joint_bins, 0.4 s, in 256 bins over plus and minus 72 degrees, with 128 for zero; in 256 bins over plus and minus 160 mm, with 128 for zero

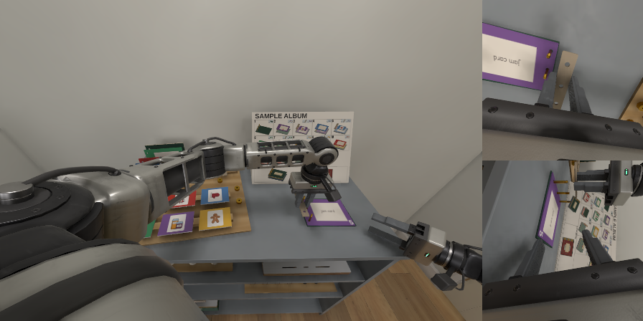R joints 74 27 -123 45 25 64 130, 563 -98 63, 14 97 -22, -19 25 95, 62. L joints 66 22 -71 78 67 -94 90, 504 102 65, 0 0 -100, -62 78 0, 22. Torso joints 467. Base. Camera 108 53 504, 63 49 -60, 62 -79 0

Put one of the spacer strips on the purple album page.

128 128 128 128 128 128 128 145 129 121 127 118 127 130 126 41 128 128 128 128
